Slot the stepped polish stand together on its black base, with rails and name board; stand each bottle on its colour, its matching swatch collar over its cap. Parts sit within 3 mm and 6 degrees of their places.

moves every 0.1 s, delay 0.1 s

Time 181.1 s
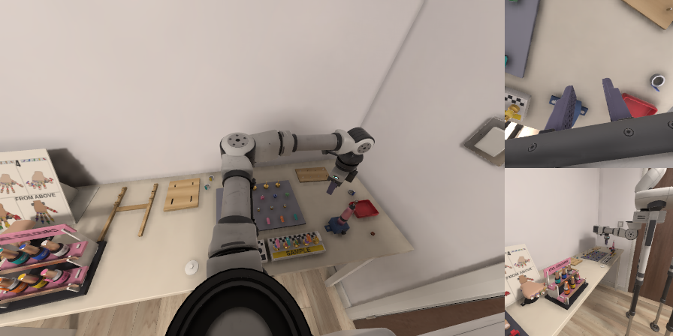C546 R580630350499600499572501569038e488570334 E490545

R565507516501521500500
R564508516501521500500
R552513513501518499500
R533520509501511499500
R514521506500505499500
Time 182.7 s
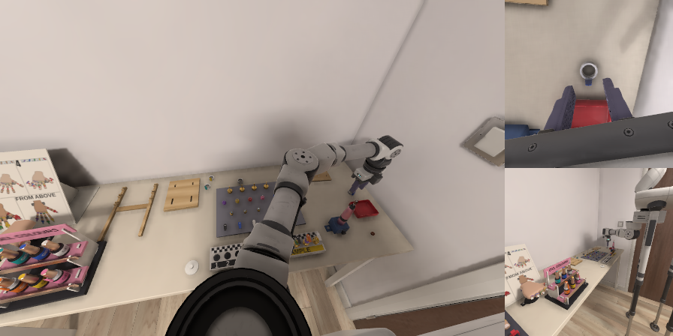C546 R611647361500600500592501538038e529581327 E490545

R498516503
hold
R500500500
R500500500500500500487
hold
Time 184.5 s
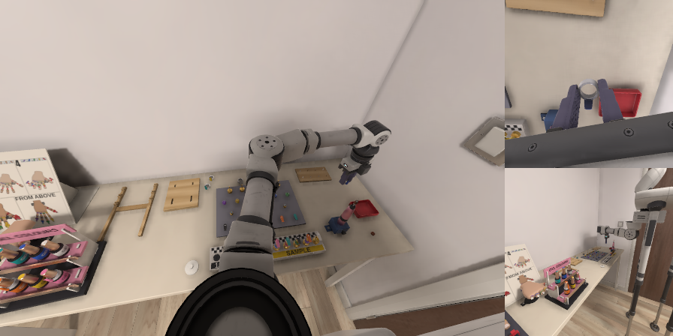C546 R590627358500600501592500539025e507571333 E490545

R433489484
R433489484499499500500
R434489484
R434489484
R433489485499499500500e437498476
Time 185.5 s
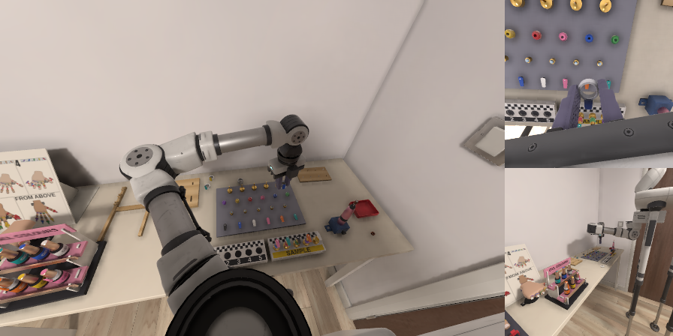C546 R521616342500600500591500542025e439565315 E490545

R433489484500499500500
R433489485
R433489485
R433489485500499500500e469496438
R433489485e474491435
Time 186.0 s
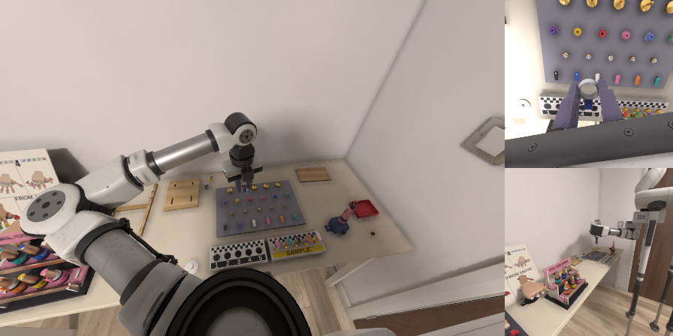C546 R483610334500600500590500543025e412565280 E490545

R433489485e480494437
R433489485500499501500e487487438
R433489485e492485440
R433489485e495494446
R433489484500499500500e500492452
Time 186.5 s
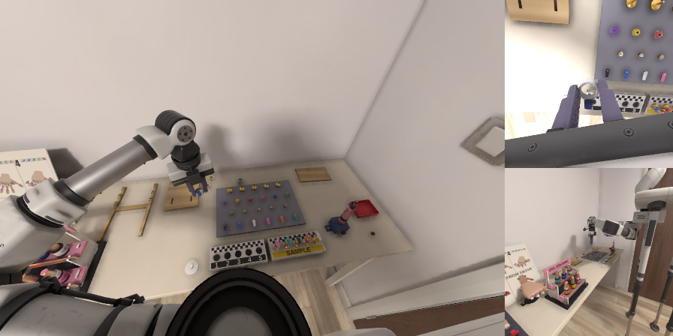C546 R449604326500600501590500544025e405561249 E490545

R433490485e503487455
R434489485500499501500e504490463
R436490485500499501500e503500472
R439490486e503501479
R449492488e502501486
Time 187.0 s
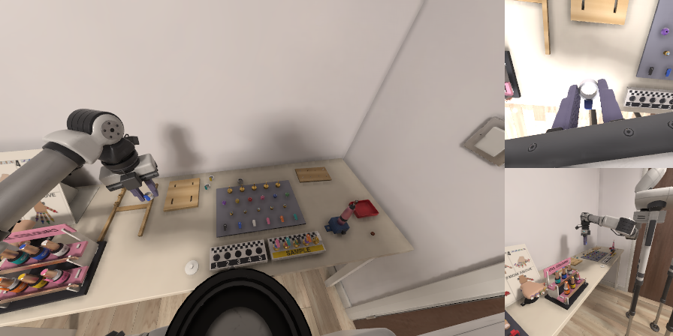C546 R419599319500600501589500545025e406558233 E490545

R461494491500499501500
R478497495
hold
hold
hold
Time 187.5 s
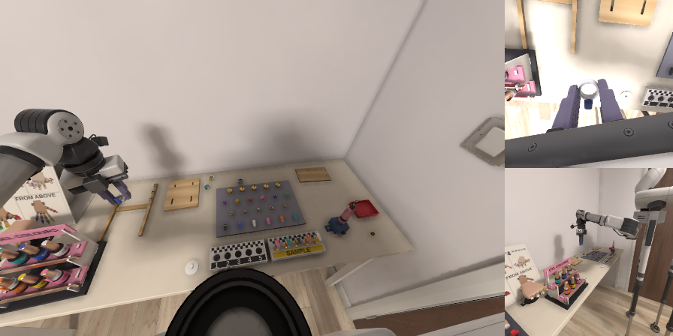C546 R405597316499600501589500546025e406559228 E490545

hold
hold
B499503500
B498508500
B497514500
B496519499
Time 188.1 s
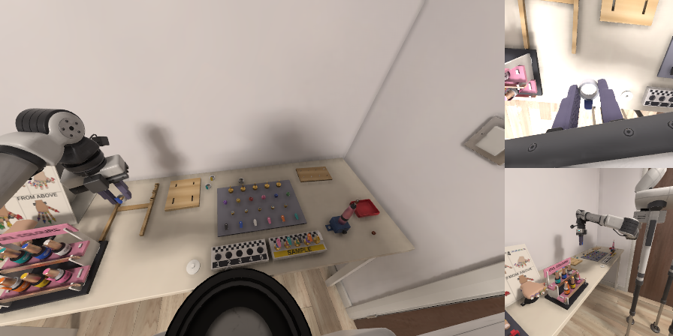C546 R405597316499600501589500546025e407559228 E490545

B495524499
B494529499
B493534499
B492537499
B491540499
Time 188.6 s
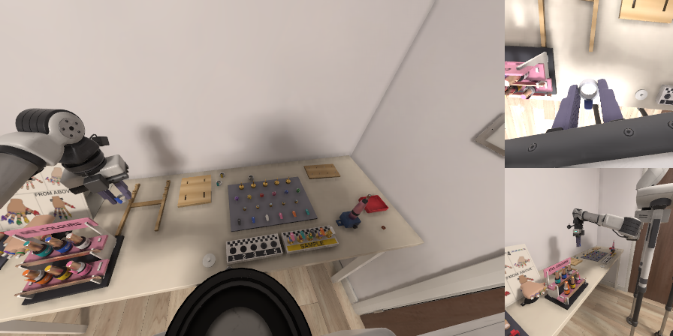C546 R405597316499600501589500546025e408559229 E490545

B491542499
B491544499
B491544499
B491544499
B491544499
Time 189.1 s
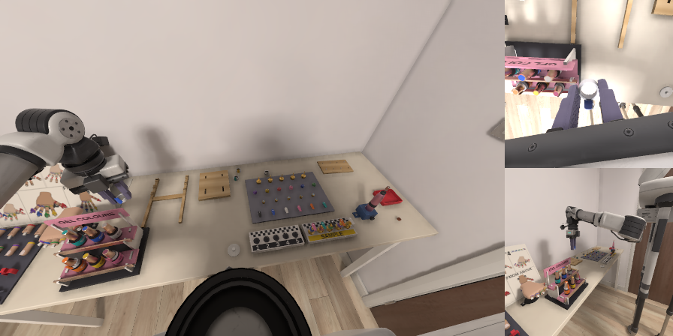C546 R405597316500600501589500546025e406559228 E490545

B491543499
B491540499
B492537499
B493533499
B494529499
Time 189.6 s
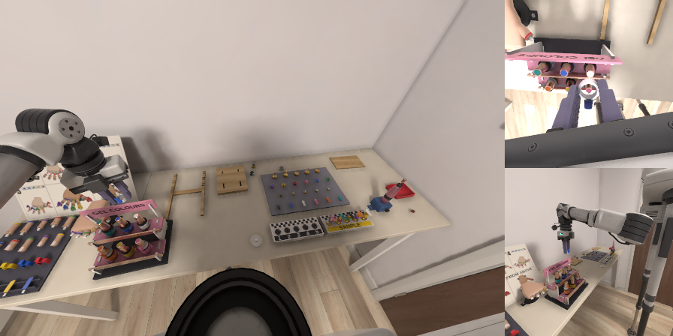C546 R405597316500600501589500546025e408559229 E490545

B495525499
B496520499
B497514500
B498508500
hold
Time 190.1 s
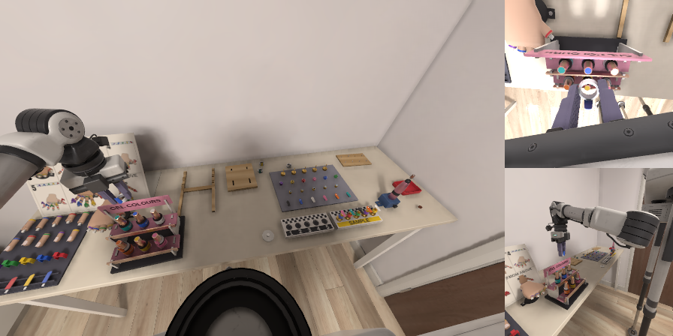C546 R405597316500600501589500546025e407559228 E490545

hold
R501516500
R502532500
R502538501
R502531501
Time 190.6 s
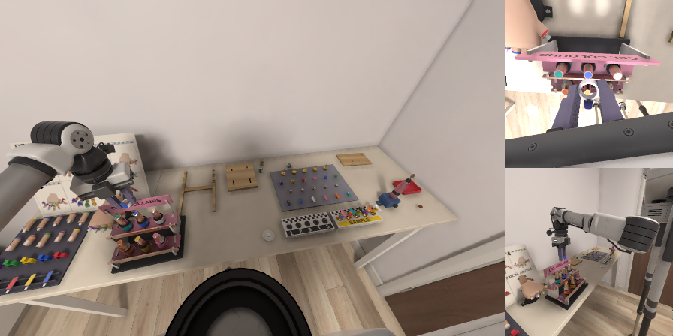C546 R406605316500600501589500546025e406562228 E490545

R502519500
hold
hold
hold
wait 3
R499499499
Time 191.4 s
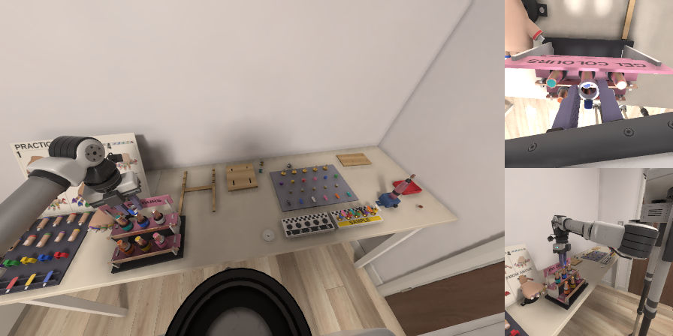C546 R406612316500600501589500546025e405566227 E490545

hold
R500500500
hold
R500502500
R499507498498500499500
R499514497
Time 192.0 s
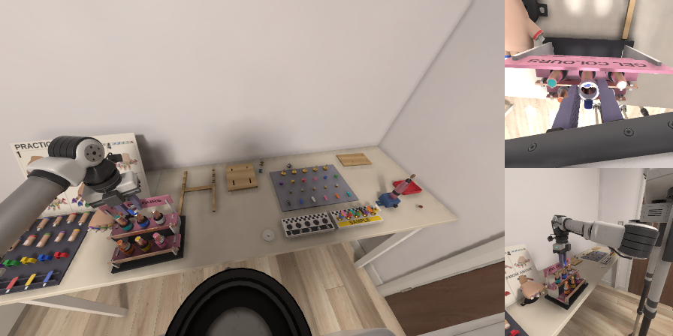C546 R406612316499600501589500546025e405566227 E490545

R499517498498500500500
R499517499
R500516500
R501517500
R500516500
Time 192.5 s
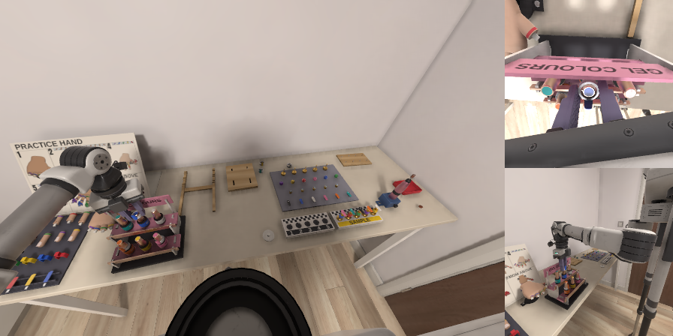C546 R405620315500600498589501546025e405570227 E490545

R500515500
R500509500
hold
R500501500
hold
R500501500500500500510
hold
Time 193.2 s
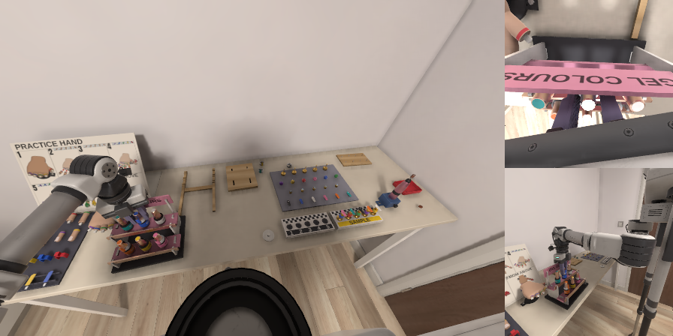C546 R405625315500600498589501546025e405572227 E490545

hold
hold
hold
hold
R500497500
R500482500
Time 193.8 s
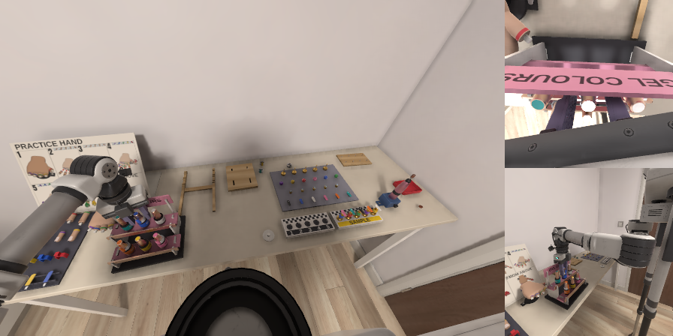C546 R405625315500600498589501546035e405572227 E490545

R500463501
R503446503
R509441507500501500500
R526458520500503500500
R543482533500505499500
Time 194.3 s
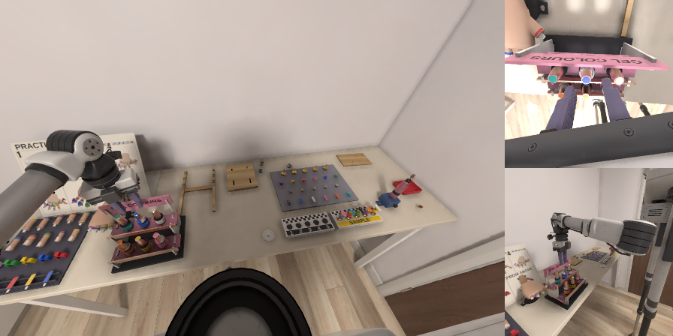C546 R408603317500600499589501545035e405560232 E490545

R553503540500507499500
R555514541500507500500
R554519541500506500500
R554519541501506500500
R554519541501506499500
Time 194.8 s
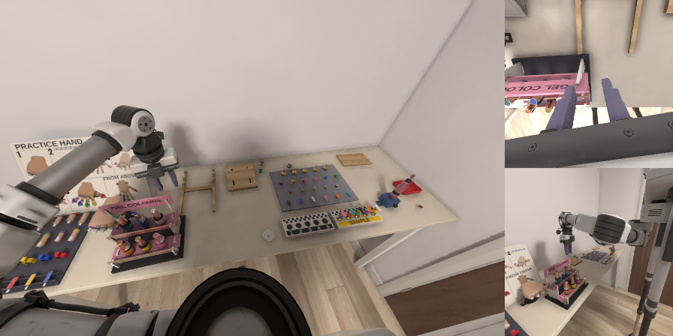C546 R432606335500600498593501536035e405560252 E490545

R555519540501507499500
R554519540500507500500
R554519541501506500500
R554519540501506500500
R554519540501506500500
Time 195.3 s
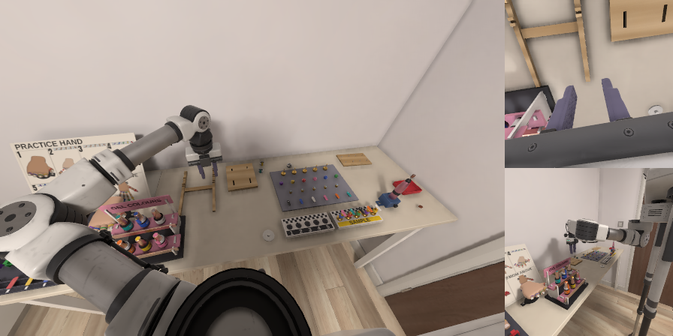C546 R460615356500600499597500525035e413563281 E490545

R554519540500506500500
R554519540500506500503
R553519541501507500500
R553519541501507500500
R552520540501506500500
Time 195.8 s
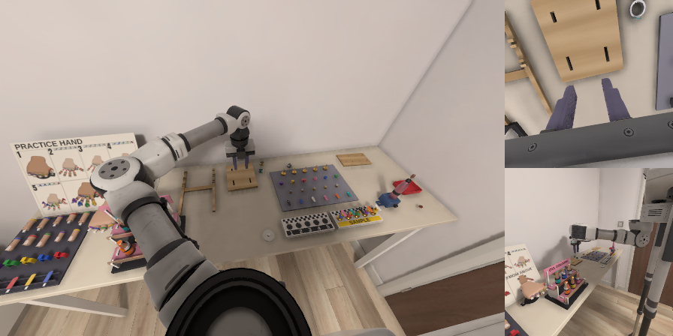C546 R488625377500600499599500514035e431567308 E490545

R549521537501506500500
R534525526
R518527515501502500500
R505518506
R501507502
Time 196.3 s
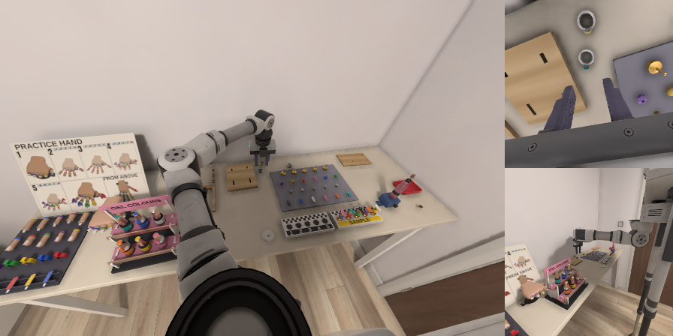C546 R509637392500600499600500506038e452574324 E490545

hold
hold
R498515508
R497530515500500500496
R498536514
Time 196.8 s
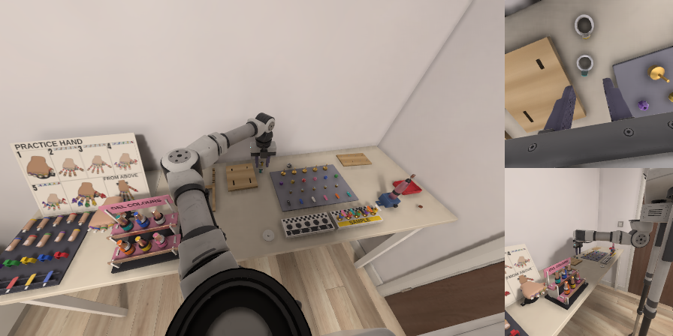C546 R509643395500600500600500506038e455578325 E490545

R499530508501501500500
R499517503
hold
hold
R501500500500500500487
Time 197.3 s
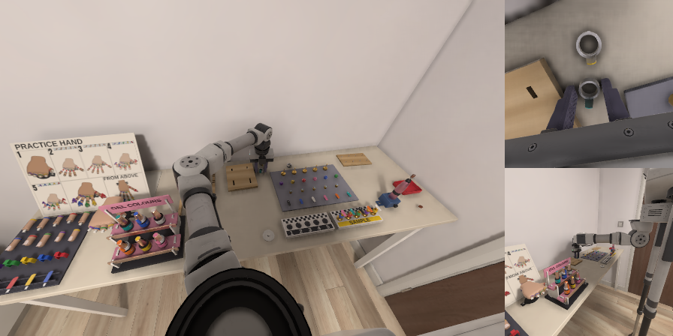C546 R509653398500600500600500505034e457582326 E490545

hold
R500500500
hold
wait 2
R499482499
R495465496500499500500
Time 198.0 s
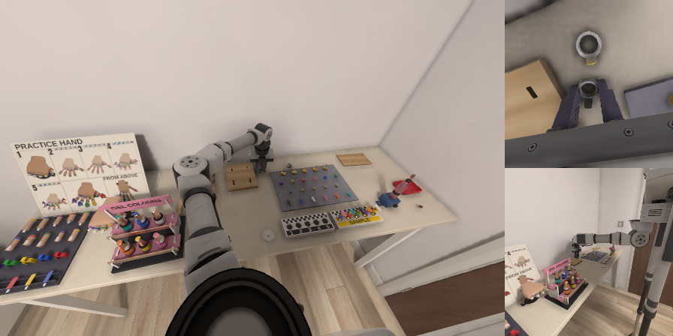C546 R509652398500600500600500505025e456581326 E490545

R479459486500497500500
R462465473499496500500
R451471465499495499500
R449475462499495499500
R448477460499494500500
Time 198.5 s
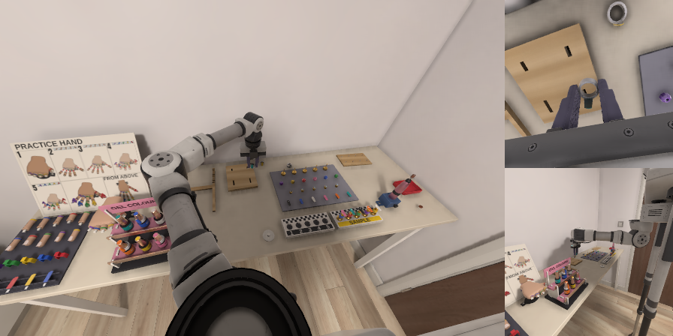C546 R496635389500600501600500510025e441572317 E490545

R447478460499494500500e456489454
R447478461499494500500e460491452
R447478461499495500500
R447477461500495500500
R446478461500495500500
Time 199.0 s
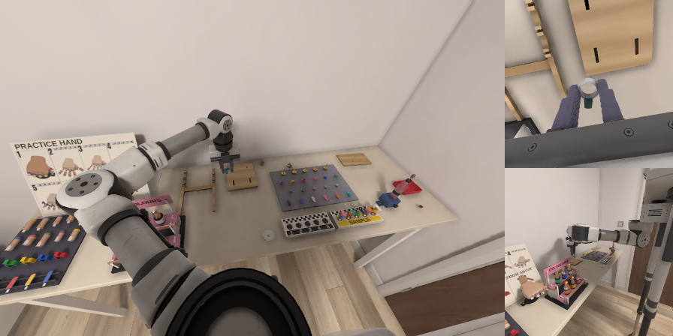C546 R469624369500600500598500520025e419566294 E490545

R446478460499494500500
R447478461499494500500
R448478461499495500500
R447478461499495500500
R448478461500495500500
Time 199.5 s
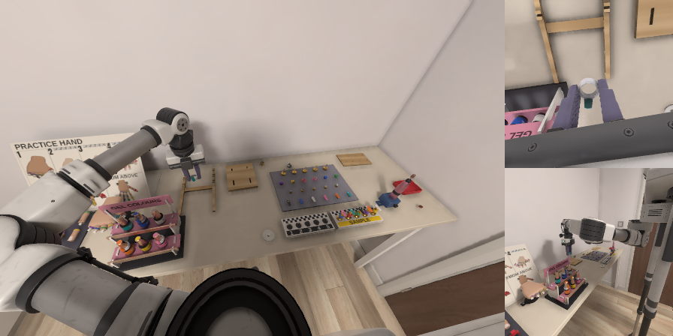C546 R441612348500600500596500529025e407561265 E490545

R447479461500494500500
R448478461499494500500
R447478461499494500500
R447480461500495501500
R448486462500495501500
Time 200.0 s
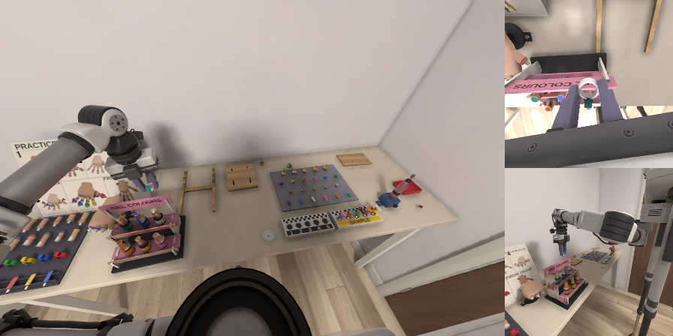C546 R414601328501600500592500539025e405558240 E490545

R454507465499495501500
R462528472499496500500
R477538483
R491535493
R499521499
